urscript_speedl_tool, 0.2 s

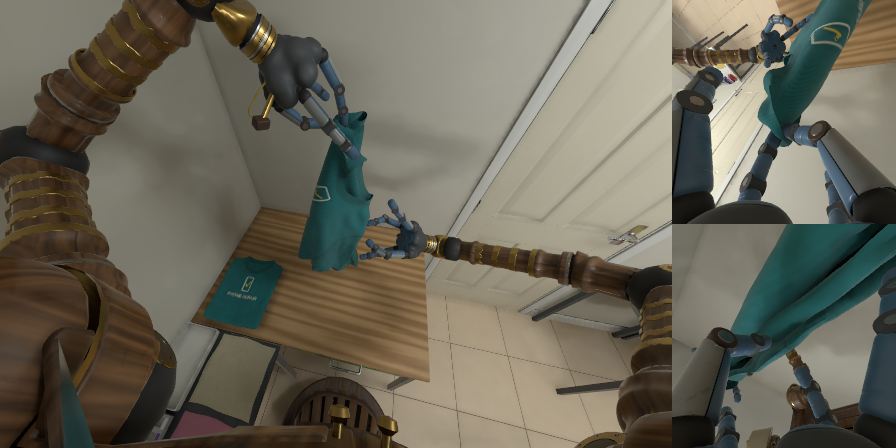R 112 562 447, -97 -21 7, -8 0 -100, 56, tips 0 -38 179, 146 0 157, 0 38 179, -140 0 163. L 1 222 489, 62 74 24, -74 66 -13, 0, tips 0 10 178, 116 0 177, 7 -9 180, -116 0 177. Base. Head 11 49. Camera 1875, 0 76 65, 100 0 0

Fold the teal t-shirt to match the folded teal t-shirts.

speedl(in_tool([0.002, 0.002, 0.077, 0.00, 0.00, 0.00]), a=5) # right
rq_move(182) # right
set_thumb([0.000, 0.000, 0.000]) # right
set_index([0.000, 0.000, 0.000]) # right
set_middle([0.000, 0.000, 0.000]) # right
set_ring([0.000, 0.000, 0.000]) # right
speedl(in_tool([-0.001, 0.001, 0.000, 0.00, 0.00, 0.00]), a=5) # left
rq_move(255) # left
set_thumb([0.000, 0.000, 0.000]) # left
set_index([0.000, 0.000, 0.000]) # left
set_middle([0.000, 0.000, 0.000]) # left
set_ring([0.000, 0.000, 0.000]) # left
set_base([0.000, 0.000, 0.00])
set_head([0.00, 0.00])
